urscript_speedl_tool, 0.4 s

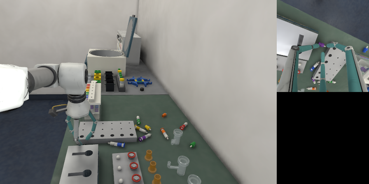R -190 483 581, -2 99 16, -6 -16 99, 31, tips 0 -22 199, 20 11 200, -19 11 200. Base. Camera 541, 3 40 91, 100 -8 0

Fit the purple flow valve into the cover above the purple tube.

speedl(in_tool([0.001, -0.002, 0.013, 0.01, 0.00, -0.01]), a=5)
rq_move(206)
set_thumb([0.000, -0.008, 0.000])
set_index([0.000, 0.000, 0.000])
set_middle([0.000, 0.000, 0.000])
set_base([0.000, 0.000, 0.000])
